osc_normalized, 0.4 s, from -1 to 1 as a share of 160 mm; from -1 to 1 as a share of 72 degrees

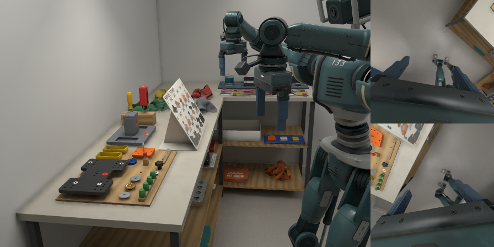R 349 -325 389, 0 -1 -100, -91 -42 0, 110. L 475 325 392, 0 0 -100, 0 -100 0, 110. Base. Camera 840 1115 673, -18 -93 -32, -98 20 -4

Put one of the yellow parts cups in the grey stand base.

[0.000, 0.000, 0.000, 0.000, 0.000, 0.000, -1.00, 0.000, 0.000, 0.000, 0.000, 0.000, 0.000, -1.00, 0.046, -0.436, 0.122]
